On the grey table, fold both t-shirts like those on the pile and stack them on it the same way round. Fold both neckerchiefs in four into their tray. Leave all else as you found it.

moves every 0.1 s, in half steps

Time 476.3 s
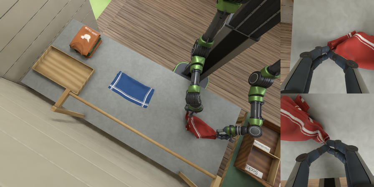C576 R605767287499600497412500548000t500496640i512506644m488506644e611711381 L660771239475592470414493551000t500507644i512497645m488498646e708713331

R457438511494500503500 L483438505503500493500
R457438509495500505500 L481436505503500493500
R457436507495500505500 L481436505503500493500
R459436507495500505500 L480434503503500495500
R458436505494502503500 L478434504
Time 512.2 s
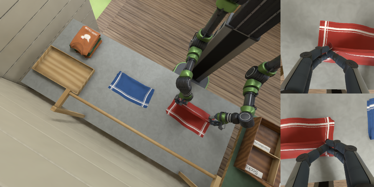C576 R583759299489598483415500553000t500495642i512505644m488505645e611714396 L642759262489598483415500553000t500508645i512497646m488497646e705714338

R478536463502504498500 L472536452
R478540465502504498500 L472538454502504500500
R480542467504504497500 L474542454502504498500
R480544467504504499500 L474544456504504497500
R480546469504504497500 L475546458504504497500
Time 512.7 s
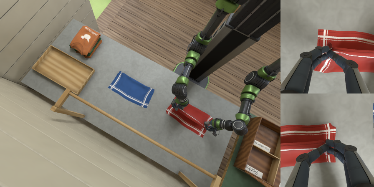C576 R579766292490598485417500555000t500495642i512505644m488505645e608713388 L636766253490598485417500555000t500508645i512497646m488497646e699711328

R480546469504504497500 L475546460504504497500
R481546473504504497500 L478546463504502497500
R483544474504504497500 L480542467504502497500
R486536480 L485536474504502497500
R491528485 L489528482
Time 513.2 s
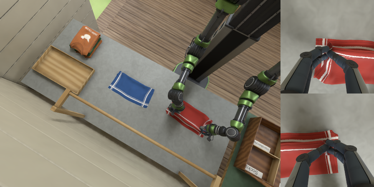C576 R575775286492599488418500557000t500495642i512505644m488505645e604710380 L632775246492599488418500557000t500508645i512497646m488497646e693706317

R495516493502500500500
L499508496
hold
R500500502
hold
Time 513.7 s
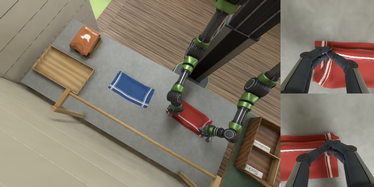C576 R575778285492599489418499557000t500495642i512505644m488505645e603709378 L631778244492599489418500557000t500508645i512497646m488497646e692704315

hold
hold
R500502500 L500500500
R498504498502500498500 L500504498502500498500
R497510496504500497500 L497508496504498497500
R495514495505498495500 L497512496505498495500
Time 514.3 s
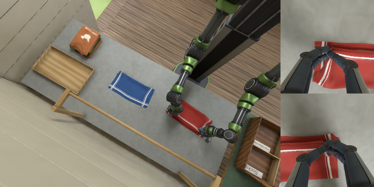C576 R574779285493599490418500557000t500495642i512505644m488505645e602709377 L631779244493599490418500557000t500508645i512497646m488497646e691703314

R495516493505498495500 L497514496507498495500
R494516491505498495500 L497514494507498495500
R495514493506498497500 L497514496
R495512495 L497510496506498497500
L500506500
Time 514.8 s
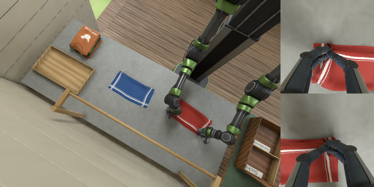C576 R573782283495600494417500556000t500495642i512505644m488505645e599706372 L630781243496600494417500556000t500508645i512497646m488497646e688700309

R500502500502500498500
Lm500518490
hold
R500498502500500500500
hold
Ri500487493m500486493 Lt500477486
